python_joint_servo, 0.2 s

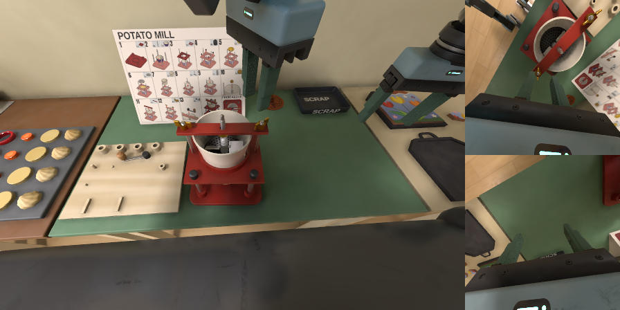R joints 139 69 -88 116 -74 105 -120, 420 -347 224, 0 -1 -100, 18 98 -1, 81. L joints 144 3 -84 86 116 -99 21, 415 -58 292, -1 -1 -100, 91 42 -1, 32. Torso joints 382. Base. Head -4 56. Camera 193 -5 452, 55 -4 -83, -7 -100 0
right.servo_j([2.425, 1.199, -1.543, 2.028, -1.295, 1.837, -2.096])
right.gripper.move(0.081)
left.servo_j([2.519, 0.060, -1.460, 1.500, 2.018, -1.720, 0.368])
left.gripper.move(0.032)
torso.move(0.382)
base.move(0.000, 0.000, 0.000)
head.move(-0.065, 0.984)

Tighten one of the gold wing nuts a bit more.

right.servo_j([2.425, 1.200, -1.543, 2.029, -1.295, 1.837, -2.095])
left.servo_j([2.565, 0.120, -1.508, 1.546, 2.069, -1.685, 0.668])
head.move(-0.065, 0.982)
